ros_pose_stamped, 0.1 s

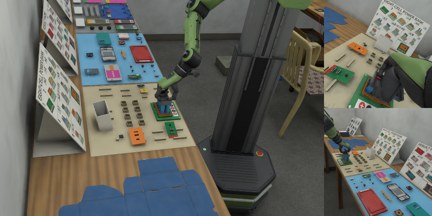R 324 -506 76, 13 3 -99, 25 -97 0, 4, tips 17 33 106, 18 61 108, 7 43 74, -10 40 66. Base. Camera 1535 -596 922, -81 5 -59, -1 99 10
pose: {position: {x: 0.3241, y: -0.5063, z: 0.0763}, orientation: {x: -0.990, y: -0.124, z: -0.066, w: 0.007}}
gripper: {position: 0.0042}
thumb: {thumb_x: 0.0175, thumb_y: 0.0331, thumb_z: 0.1064}
index: {index_x: 0.0181, index_y: 0.0613, index_z: 0.1082}
middle: {middle_x: 0.0065, middle_y: 0.0434, middle_z: 0.0736}
ring: {ring_x: -0.0098, ring_y: 0.0403, ring_z: 0.0655}
base: {forward: 0.0000, left: 0.0000, turn_left: 0.000}

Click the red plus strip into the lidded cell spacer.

pose: {position: {x: 0.3226, y: -0.5078, z: 0.0685}, orientation: {x: -0.990, y: -0.129, z: -0.058, w: 0.008}}
gripper: {position: 0.0039}
thumb: {thumb_x: 0.0175, thumb_y: 0.0331, thumb_z: 0.1069}
index: {index_x: 0.0180, index_y: 0.0615, index_z: 0.1082}
middle: {middle_x: 0.0065, middle_y: 0.0438, middle_z: 0.0730}
ring: {ring_x: -0.0099, ring_y: 0.0404, ring_z: 0.0653}
